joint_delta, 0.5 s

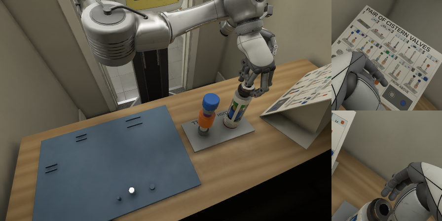R joints 79 12 -79 105 42 -98 104, 560 165 224, 0 -1 -100, 100 1 0, 47, tips 13 19 134, 26 81 135, 7 84 135, -11 44 66. L joints -42 41 -9 134 -39 -30 147, 388 374 165, 78 -48 -41, -52 -85 0, 36, tips 13 -15 134, 16 -87 136, 7 -47 80, -11 -44 71. Torso joints 785. Base. Camera 845 -191 600, -59 18 -79, 33 94 -3

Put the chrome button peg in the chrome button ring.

R516568542551537489468499t500501500i500500500m500499500r500500505 L501500498501500498499499t500500500i500500500m500500500r500500500 B500500500
